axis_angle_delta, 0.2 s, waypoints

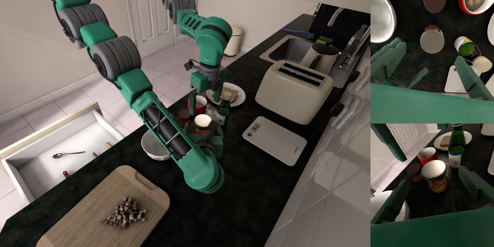R 460 -109 269, -56 75 -36, 80 60 0, 104. L 420 -55 322, 0 0 -100, 20 98 0, 104. Base. Camera 706 -498 784, -44 52 -73, 75 67 2

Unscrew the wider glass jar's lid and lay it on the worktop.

right position: 0.0 0.0 -1.0
left position: 0.0 -0.1 -0.9; rotation: -0.05 -0.10 0.99 0.8
base: 0.0 -0.1 0.0
